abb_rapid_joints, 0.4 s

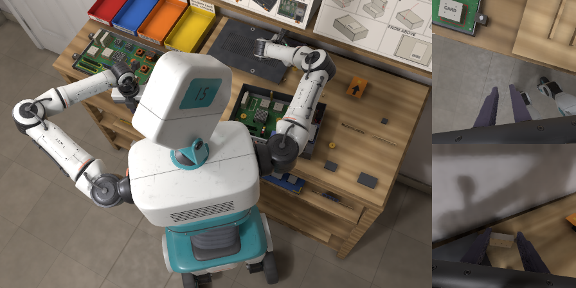R joints 92 39 -125 74 -128 82 124, 590 -500 40, 22 -76 -62, -96 -27 0, 58. L joints 112 40 -114 111 -77 76 51, 421 170 107, -1 0 -100, -25 -97 0, 26. Torso joints 378. Base. Camera -433 -78 1448, 45 1 -89, -18 -98 -10
T_ROB_R: MoveAbsJ [92.5,38.6,-125.0,74.0,-127.7,81.7,123.9], vmax, fine, tool0;
T_ROB_R: g_MoveTo 57.7;
T_ROB_L: MoveAbsJ [111.7,40.1,-114.1,110.8,-77.3,75.5,50.8], vmax, fine, tool0;
T_ROB_L: g_MoveTo 25.8;
Set_torso [377.8];
Set_base [0.0,0.0,0.0];

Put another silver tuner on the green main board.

T_ROB_R: MoveAbsJ [96.4,43.5,-126.2,85.5,-131.6,82.3,124.2], vmax, fine, tool0;
T_ROB_R: g_MoveTo 47.9;
